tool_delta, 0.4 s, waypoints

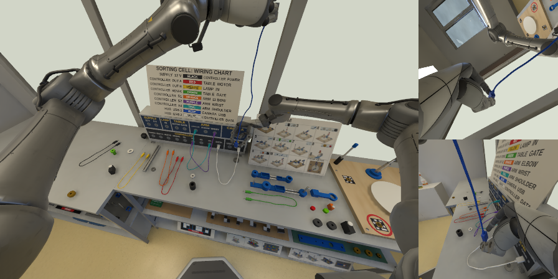R 134 483 475, -40 77 -50, -78 0 63, 16, tips 15 28 134, 16 74 136, 7 47 80, -11 43 71. L 153 21 487, 65 6 76, -76 0 65, 2, tips 16 -38 134, 17 -65 137, 7 -49 67, -11 -46 60. Base. Camera 1499, 0 70 72, 100 0 0

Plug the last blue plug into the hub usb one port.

R503500503500500500491t501506500i500492500m500500500r500501499 L500500500500500500498t503483494i503519494m500500500r500500500 B500500500
